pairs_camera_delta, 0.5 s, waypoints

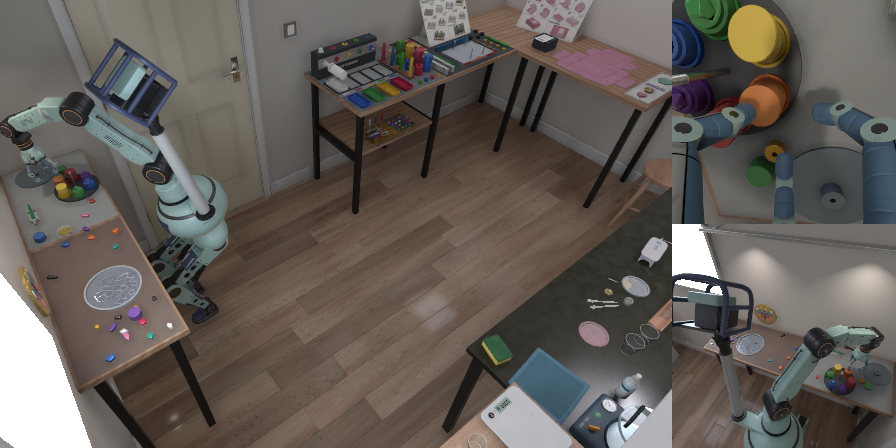R -1279 -219 2049, 17 71 68, -98 14 10, 56, tips 0 -36 147, 31 18 147, -31 18 147. Base. Camera 1411, 1 -70 -71

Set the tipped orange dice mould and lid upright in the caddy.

position x=-2 y=-2 z=-2 rotation rx=+1.9 ry=-8.9 rz=+6.1 grip=+1 thumb thumb_x=+0 thumb_y=+1 thumb_z=+0 index index_x=+0 index_y=+0 index_z=+0 middle middle_x=+0 middle_y=+0 middle_z=+0 | base forward=+0 left=+0 turn_left=+0.0
